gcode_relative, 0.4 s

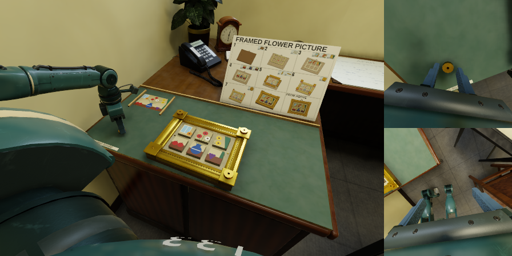R 373 -185 1047, 0 0 -100, 0 -100 0, 110. L 347 587 790, -1 0 -100, -44 -90 1, 41. Base. Head 37 43. Camera 95 50 1273, 58 44 -68, 61 -80 0

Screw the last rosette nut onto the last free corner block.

T2 G91 G1 X-0.3 Y0.5 Z-14.6
